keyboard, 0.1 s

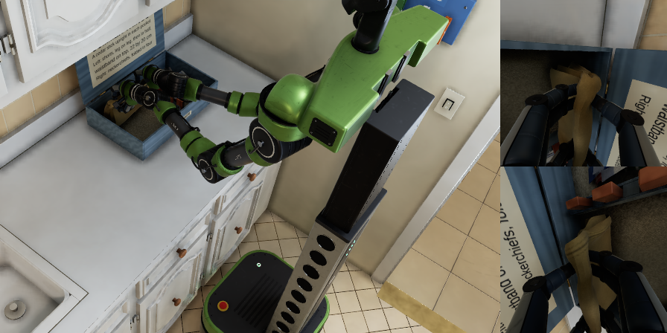R -204 1405 1497, -45 81 37, 62 59 -52, 4, tips 0 -11 143, 12 11 145, -12 11 145. L -272 1406 1403, -47 81 35, -65 -58 49, 6, tips 0 12 144, 12 -11 145, -12 -11 146. Base. Camera 1539, 12 77 63, 99 -15 0

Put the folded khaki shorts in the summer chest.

R> d4 f4 s3 k1 l1 x4 L> d4 f3 s3 x6
